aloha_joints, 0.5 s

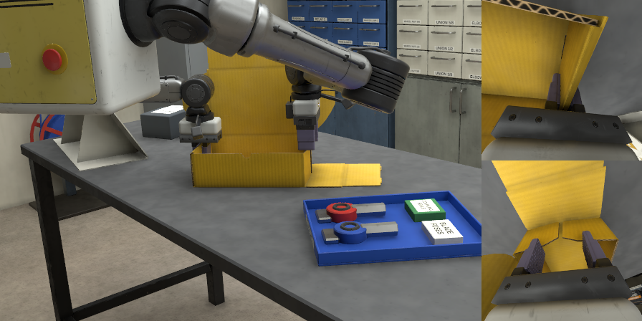R joints 49 48 -61 98 64 -90 -56, 513 -293 88, 1 0 -100, -99 -15 -1, 66. L joints 59 10 -85 86 59 -88 85, 471 -32 43, -1 3 -100, -17 99 3, 9. Torso joints 382. Base. Camera -908 -695 484, 89 36 -28, 36 -93 -7
[1.027, 0.180, -1.483, 1.501, 1.038, -1.544, 1.480, 0.10, 0.860, 0.840, -1.071, 1.714, 1.114, -1.566, -0.970, 0.70, 0.382, 0.000, 0.000, 0.000]

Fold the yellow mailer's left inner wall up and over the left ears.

[1.053, 0.089, -1.558, 1.378, 1.046, -1.707, 1.479, 0.28, 0.846, 0.841, -1.077, 1.719, 1.107, -1.556, -0.963, 0.70, 0.381, 0.000, 0.000, 0.000]
